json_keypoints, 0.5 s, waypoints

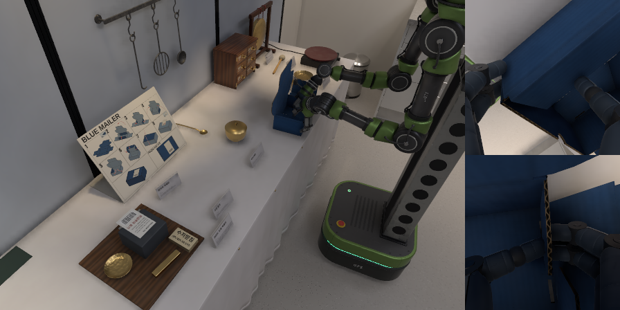R 568 -124 28, 49 -11 -86, -6 -99 9, 0, tips 0 -4 125, 12 10 132, -12 9 130. L 490 65 60, 26 -21 -94, 72 -61 33, 73, tips 0 45 146, 12 -46 146, -12 -44 147. Base. Camera 263 1371 1006, 30 -68 -67, -91 -41 1
{"right": {"points": [508.7, -110.5, 131.5, 568.5, -113.8, 27.0, 567.4, -133.6, 28.9], "thumb": [0.0, -3.8, 124.8], "index": [11.5, 10.3, 131.5], "middle": [-11.5, 9.2, 130.0]}, "left": {"points": [458.4, 90.0, 173.5, 523.1, 36.8, 75.8, 456.2, 93.2, 44.9], "thumb": [0.0, 45.0, 145.9], "index": [11.5, -46.0, 146.2], "middle": [-11.5, -43.9, 146.9]}, "base": [0.0, 0.0, 0.000]}

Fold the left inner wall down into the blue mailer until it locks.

{"right": {"points": [508.9, -111.8, 123.6, 567.6, -114.4, 18.5, 566.5, -134.3, 20.4], "thumb": [0.0, 7.9, 116.2], "index": [11.5, 0.3, 127.5], "middle": [-11.5, -5.6, 121.2]}, "left": {"points": [475.1, 77.4, 169.5, 522.3, 38.0, 59.2, 463.6, 88.2, 44.2], "thumb": [0.0, 45.7, 145.5], "index": [11.5, -41.3, 146.8], "middle": [-11.5, -39.9, 147.2]}, "base": [0.0, -0.1, 0.000]}
